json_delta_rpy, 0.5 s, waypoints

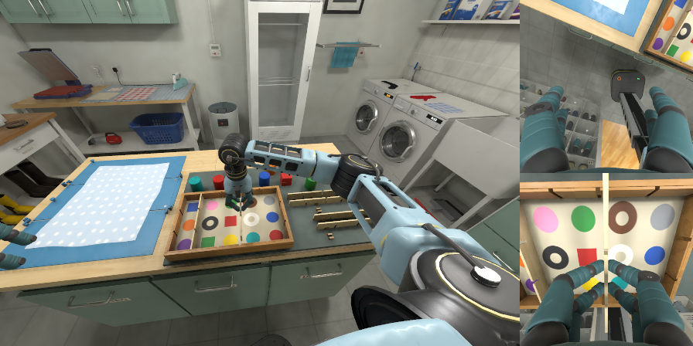R 495 -145 111, -1 -1 -100, -35 -94 1, 0, tips 19 -7 129, 19 7 130, -19 7 130, -19 -8 130. L 383 287 339, 0 0 -100, 0 -100 0, 112, tips 19 66 131, 19 -66 131, -19 -66 131, -19 66 131. Base. Head -26 41. Camera 130 -36 582, 67 -34 -66, -45 -90 0

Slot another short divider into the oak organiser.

{"right": {"position": {"x": 3.0, "y": 8.4, "z": -14.0}, "rotation": {"roll": 0.4, "pitch": -0.2, "yaw": 0.7}, "thumb": {"thumb_x": 0.0, "thumb_y": 22.7, "thumb_z": -14.6}, "index": {"index_x": 0.0, "index_y": -34.9, "index_z": -27.2}, "middle": {"middle_x": 0.0, "middle_y": -36.0, "middle_z": -28.7}, "ring": {"ring_x": 0.0, "ring_y": 35.9, "ring_z": -27.6}}, "left": {"position": {"x": -0.3, "y": -0.6, "z": 0.2}, "rotation": {"roll": -0.1, "pitch": 0.0, "yaw": 0.0}}, "base": {"forward": 0.0, "left": -0.1, "turn_left": 0.0}}
